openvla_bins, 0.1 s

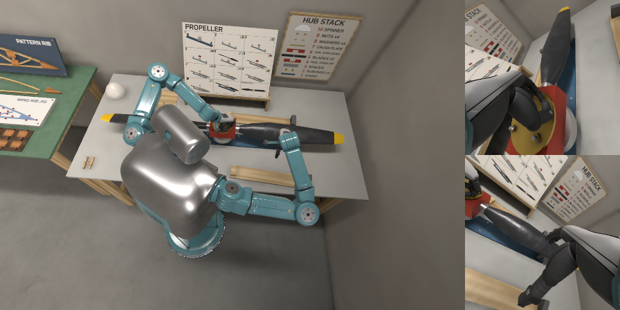R 230 -51 1067, -4 47 88, 31 -83 46, 96, tips 15 -22 118, 21 115 118, 4 117 120. L -29 -148 1247, -2 49 87, -82 49 -29, 1, tips 23 -36 106, 18 -58 109, 6 -45 63. Base. Camera 1199, 4 -47 -88

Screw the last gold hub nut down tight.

128 128 128 128 128 128 255 128 128 128 128 128 128 128 128 128 128 128 128 129 128 129 0 128 128 128 128 128 128 128 128 128 128 128 128
